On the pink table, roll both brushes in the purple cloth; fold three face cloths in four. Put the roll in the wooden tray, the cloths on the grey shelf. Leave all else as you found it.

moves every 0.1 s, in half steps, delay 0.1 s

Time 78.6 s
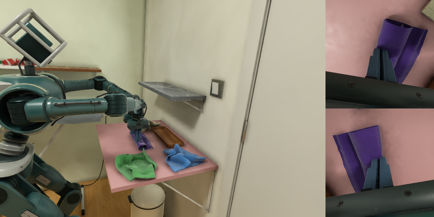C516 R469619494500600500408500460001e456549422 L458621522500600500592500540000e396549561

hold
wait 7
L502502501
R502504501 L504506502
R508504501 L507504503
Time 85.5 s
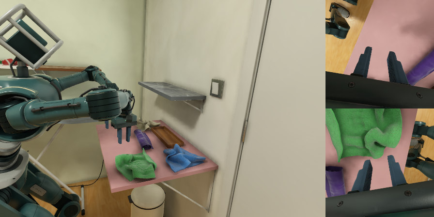C516 R459601449500600500422500438030e460538372 L432602491499600500578500563031e389533547

B494463501
B494463500
B494464500
B494465500
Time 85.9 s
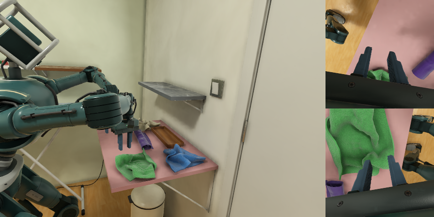C516 R463601433500600500422500438030e464538356 L436601475499600500578500563031e392533531

B494467501
B495470501
B496473500
B496476500
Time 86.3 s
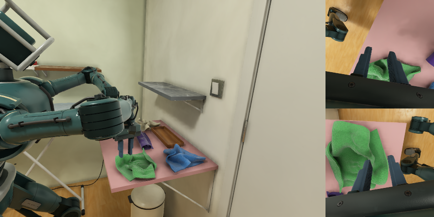C516 R466601419500600500422500438030e467538344 L439601461499600500578500563031e396533518

B497480500
B498485500
B498490500
B499494500
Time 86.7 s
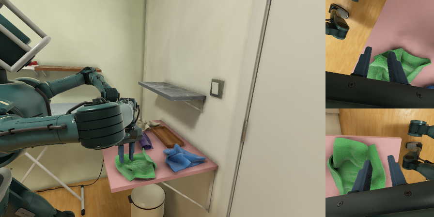C516 R468601412500600500422500438030e469538337 L442601453499600500578500563031e397533511

hold
hold
hold
hold
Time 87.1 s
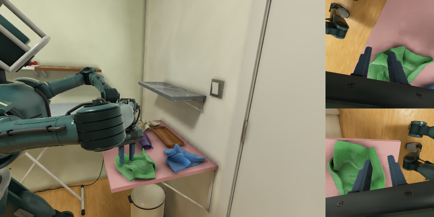C516 R468601411500600500422500438030e469538336 L442602452499600500578500563031e398533511

hold
hold
R499502502500494500500
R501502503500486500500
R503504503500476500500
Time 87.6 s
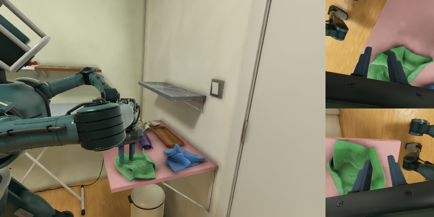C516 R468602411500600500424500435030e469538336 L442601452499600500578500563031e398533511

R502508505500470500500
R501510507500470500500
R501510507500470500500
R502512505500468500500
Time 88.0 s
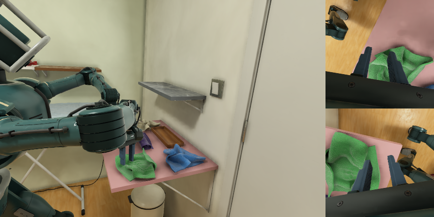C516 R469603412500600500439500421030e470540338 L442601452499600500578500563031e398533511

R500512504500468500500
R500514504500468500500
R502514505500470500497e502506505
R502516505500468500500e501502507
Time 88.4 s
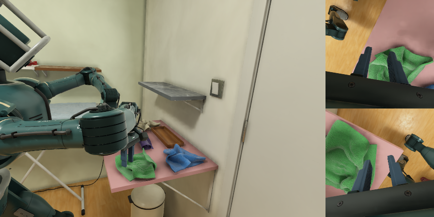C516 R469606413500600500457500409030e470542339 L442601452499600500578500563031e398533511

R501518507500468500500
R501518507500468500500
R501518507500470500500
R499518506500470500500
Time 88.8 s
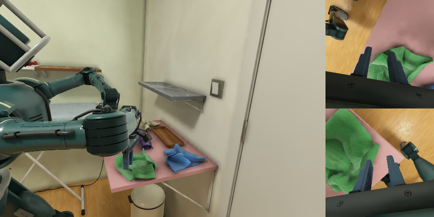C516 R470610415500600500483500401027e471544341 L442601452499600500578500563031e398533511

R500518504500468500500
R502520505500468500500
R501522507500470500500
R499524506500470500500
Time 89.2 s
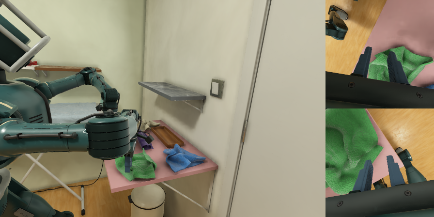C516 R470614416500600499507500400027e472547343 L442601452499600500578500563031e398533511

R499528506501470498500
R499530506500468500500e502512510
R499528506500470500500e501506512
R500524504502476501500e501508503
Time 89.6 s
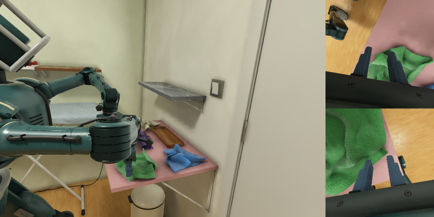C516 R470620417500600499530500405027e472549345 L442601452499600500578500563031e398533511

R502522501500484500500
R502518501500492500500
R500514500
R500510500
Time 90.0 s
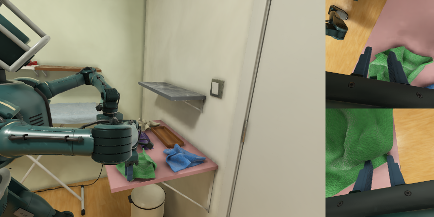C516 R470625418500600500540500408027e472551345 L442602452499600500578500563031e398533511

hold
R498506499
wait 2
R499504502500500500495
R498504504500500500490
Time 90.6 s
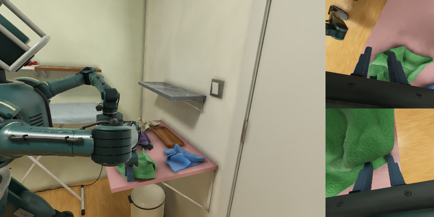C516 R470625418500600500540500408027e472551345 L442601452499600500578500563031e398533511

hold
R497504503497500501492
R497504503
R497506503499500502497
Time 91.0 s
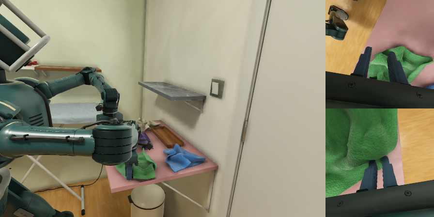C516 R469625419500600500540500408011e472551346 L442601452499600500578500563031e398533511

R497506503
R497506501500502500497
R497504501
hold
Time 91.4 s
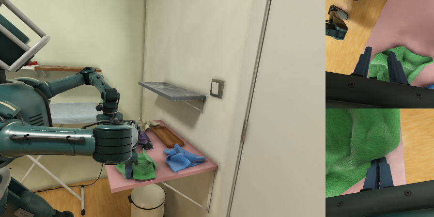C516 R469625420500600501540500408003e472552347 L442601452499600500578500563031e398533511

hold
hold
R498506499499500502490
hold
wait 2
